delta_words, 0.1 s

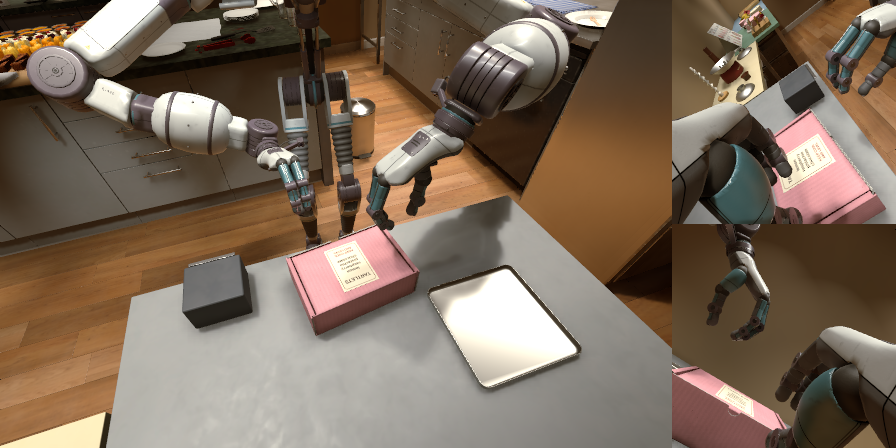R -109 489 533, 31 63 -72, 24 -78 -58, 34, tips 21 31 153, 30 85 155, 6 85 155. L 95 421 429, 1 100 -6, 92 1 39, 36, tips 21 -30 153, 30 -86 154, 6 -87 154. Base. Camera 610, -4 72 69, 100 6 0

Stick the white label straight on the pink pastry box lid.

R left 3 up 4 tipaway 0 open 1t500500500i500500500m500499500 L right 28 up 12 near 2 tipaway 0 open 1t500500500i500500500m500500500 B500500500
